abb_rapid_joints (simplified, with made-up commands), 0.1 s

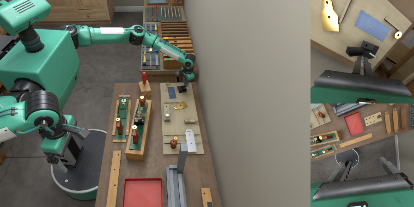R joints 14 118 10 118 126 -97 29, 376 -438 523, 0 0 -100, 0 -100 0, 110. L joints 78 31 -102 43 97 -70 -137, 764 380 77, 0 0 -100, -50 87 0, 9. Torso joints 687. Base. Camera 687 -718 1116, -9 65 -76, 99 12 -1
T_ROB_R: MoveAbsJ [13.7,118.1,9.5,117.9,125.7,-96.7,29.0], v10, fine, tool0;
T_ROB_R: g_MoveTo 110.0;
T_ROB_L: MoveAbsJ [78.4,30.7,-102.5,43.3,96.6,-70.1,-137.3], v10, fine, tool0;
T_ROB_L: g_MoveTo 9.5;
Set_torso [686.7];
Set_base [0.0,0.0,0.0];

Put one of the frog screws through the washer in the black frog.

T_ROB_L: MoveAbsJ [78.1,30.6,-102.4,43.1,96.6,-69.9,-137.4], v20, fine, tool0;
T_ROB_L: g_MoveTo 0.3;
Set_base [-0.1,0.0,0.0];
